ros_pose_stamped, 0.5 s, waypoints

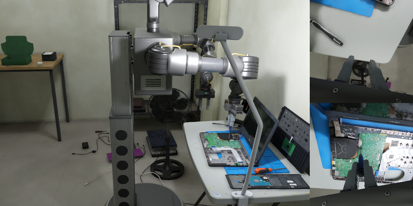R 470 -28 124, -7 -2 -100, 30 -96 0, 11. L 372 215 115, 0 0 -100, -100 -4 0, 33. Base. Camera 0 -1473 803, 4 93 -36, 100 -4 1
right_pose: {position: {x: 0.4700, y: -0.0284, z: 0.1241}, orientation: {x: 0.988, y: 0.150, z: -0.037, w: 0.007}}
right_gripper: {position: 0.0111}
left_pose: {position: {x: 0.3724, y: 0.2152, z: 0.1147}, orientation: {x: 0.722, y: -0.692, z: 0.000, w: 0.002}}
left_gripper: {position: 0.0329}
base: {forward: 0.0000, left: 0.0000, turn_left: 0.000}

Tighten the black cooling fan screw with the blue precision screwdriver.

right_pose: {position: {x: 0.4707, y: -0.0295, z: 0.1274}, orientation: {x: 0.899, y: 0.437, z: -0.034, w: 0.017}}
right_gripper: {position: 0.0003}
left_pose: {position: {x: 0.3733, y: 0.2152, z: 0.1146}, orientation: {x: 0.722, y: -0.692, z: 0.000, w: 0.002}}
